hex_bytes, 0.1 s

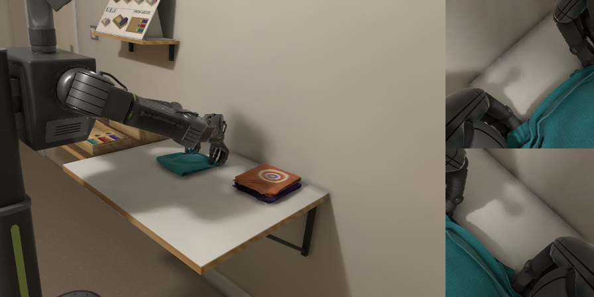R 0 590 1396, -23 97 -10, 59 22 78, 6, tips 13 27 105, 18 44 106, 3 47 106, -10 44 102, -23 47 92. L -92 589 1475, -3 98 -18, -78 -13 -62, 24, tips 13 -18 104, 17 -52 106, 4 -56 104, -11 -55 102, -23 -54 92. Base. Camera 1385, 2 35 94, 100 -7 0

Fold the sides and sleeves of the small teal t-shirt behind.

800800800800800800FFF8027DF8058008008007FF7F18068008008007FD7E88017FC8108027C980D7FDEFC80080080080081880180080D8018008148017FE810800800800800
